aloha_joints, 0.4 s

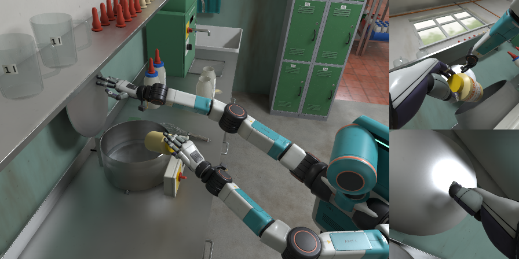R joints -34 112 50 38 -120 26 -144, 569 -859 291, 46 -56 -69, 43 -53 73, 39, tips 52 87 65, 25 133 101, 2 151 96, -16 135 101, -36 117 86. L joints 100 -23 -80 60 -38 -9 122, 479 -491 236, 22 -89 -40, -10 39 -92, 43, tips 5 -32 124, 22 -90 122, 3 -91 123, -14 -123 110, -33 -111 92. Torso joints 250. Camera 975 303 993, -48 -66 -58, -82 57 3
[1.741, -0.408, -1.393, 1.053, -0.664, -0.149, 2.125, 0.47, 0.005, -0.032, 0.124, 0.022, -0.090, 0.122, 0.003, -0.091, 0.123, -0.014, -0.123, 0.110, -0.033, -0.111, 0.092, -0.596, 1.960, 0.879, 0.656, -2.103, 0.460, -2.516, 0.42, 0.052, 0.087, 0.065, 0.025, 0.133, 0.101, 0.002, 0.151, 0.096, -0.016, 0.135, 0.101, -0.036, 0.117, 0.086, 0.250]

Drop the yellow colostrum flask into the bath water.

[1.721, -0.410, -1.375, 1.054, -0.708, -0.149, 2.140, 0.31, 0.014, -0.068, 0.109, 0.021, -0.074, 0.123, 0.004, -0.074, 0.122, -0.014, -0.123, 0.110, -0.032, -0.110, 0.092, -0.606, 1.966, 0.882, 0.641, -2.055, 0.474, -2.554, 0.39, 0.052, 0.087, 0.065, 0.025, 0.132, 0.100, 0.008, 0.145, 0.103, -0.016, 0.135, 0.101, -0.036, 0.117, 0.086, 0.251]
